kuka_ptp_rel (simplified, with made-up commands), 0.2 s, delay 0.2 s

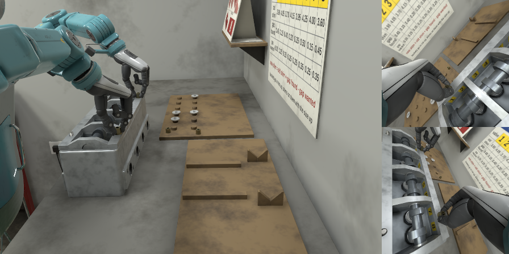R joints 132 36 -100 125 82 -63 62, 456 -53 147, -1 0 -100, 84 54 -1, 1, tips 14 35 124, 17 58 125, 6 44 64. L joints 145 62 -118 125 84 -62 49, 496 230 147, 0 1 -100, -96 28 1, 1, tips 17 -35 124, 16 -57 125, 7 -43 65. Torso joints 204. Base. Camera 552 -779 430, 10 92 -38, 99 -12 -4

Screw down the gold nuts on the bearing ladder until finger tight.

R: PTP_REL {A1 2.30, A2 -7.02, A3 -1.50, A4 -3.30, A5 3.88, A6 -8.81, A7 18.17}
R: GRIP(0.5)
L: PTP_REL {A1 -11.15, A2 -0.49, A3 11.03, A4 -8.48, A5 14.02, A6 -5.06, A7 -30.26}
L: GRIP(0.0)
